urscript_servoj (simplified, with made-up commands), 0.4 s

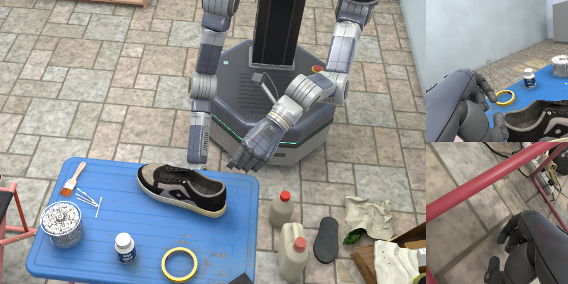R joints 17 27 -27 32 44 -22 -50, 569 -207 18, 7 -7 -100, 92 39 4, 12, tips 17 28 106, 18 65 108, 6 43 74, -10 40 66, -22 39 60. L joints -17 78 -14 46 30 -58 14, 704 -146 613, 18 -54 -82, -88 28 -38, 8, tips 17 -31 106, 18 -64 108, 6 -43 74, -10 -40 66, -22 -39 60. Torso joints 23. Camera 1400 -169 1518, -64 -2 -77, -7 100 3
right: servoj([0.2987, 0.4683, -0.4678, 0.5646, 0.7731, -0.3767, -0.8694])
right: rq_move(224)
right: set_thumb([0.017, 0.028, 0.106])
right: set_index([0.018, 0.065, 0.108])
right: set_middle([0.006, 0.043, 0.074])
right: set_ring([-0.010, 0.040, 0.066])
right: set_little([-0.022, 0.039, 0.060])
left: servoj([-0.2916, 1.3549, -0.2436, 0.7988, 0.5274, -1.0181, 0.2530])
left: rq_move(234)
left: set_thumb([0.017, -0.031, 0.106])
left: set_index([0.018, -0.064, 0.108])
left: set_middle([0.006, -0.043, 0.074])
left: set_ring([-0.010, -0.040, 0.066])
left: set_little([-0.022, -0.039, 0.060])
set_torso([0.023])

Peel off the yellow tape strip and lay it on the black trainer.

right: servoj([0.4651, 0.4266, -0.4974, 0.6493, 0.8662, -0.4657, -1.2110])
right: rq_move(225)
right: set_thumb([0.017, 0.027, 0.107])
right: set_index([0.018, 0.066, 0.107])
right: set_middle([0.006, 0.044, 0.075])
right: set_little([-0.021, 0.039, 0.060])
left: set_thumb([0.017, -0.030, 0.107])
left: set_index([0.017, -0.064, 0.108])
